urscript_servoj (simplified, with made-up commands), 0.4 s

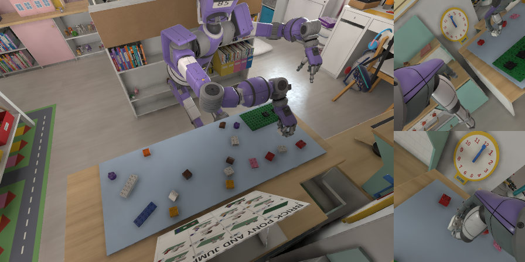R joints 113 20 -88 90 43 -85 86, 613 -23 70, 0 0 -100, 97 -24 0, 26, tips 15 26 124, 23 67 125, 6 67 125, -10 42 56. L joints 65 69 -15 115 77 -77 5, 500 311 162, 0 0 -100, -90 43 0, 71, tips 15 12 123, 15 -104 124, 6 -44 74, -10 -41 66. Torso joints 326. Base. Camera 789 -665 753, -51 38 -77, 65 76 -5
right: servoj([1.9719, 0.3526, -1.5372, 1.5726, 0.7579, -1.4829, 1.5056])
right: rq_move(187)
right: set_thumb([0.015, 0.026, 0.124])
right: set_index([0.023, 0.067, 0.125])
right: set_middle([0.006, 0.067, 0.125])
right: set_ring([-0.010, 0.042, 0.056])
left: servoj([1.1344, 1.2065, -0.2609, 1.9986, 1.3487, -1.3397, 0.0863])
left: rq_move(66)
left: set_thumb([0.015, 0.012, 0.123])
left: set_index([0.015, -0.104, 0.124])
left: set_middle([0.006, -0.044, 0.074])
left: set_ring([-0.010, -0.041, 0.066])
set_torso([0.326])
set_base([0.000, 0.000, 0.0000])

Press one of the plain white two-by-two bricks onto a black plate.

right: servoj([1.9671, 0.1669, -1.5589, 1.6616, 0.7530, -1.6844, 1.7263])
right: rq_move(227)
right: set_thumb([0.018, 0.056, 0.113])
right: set_index([0.021, 0.051, 0.120])
right: set_middle([0.006, 0.052, 0.119])
right: set_ring([-0.010, 0.043, 0.056])
left: servoj([1.1302, 1.2073, -0.2604, 1.9991, 1.3480, -1.3363, 0.0861])
left: set_index([0.015, -0.106, 0.124])
set_torso([0.327])
set_base([0.000, 0.000, -0.0001])
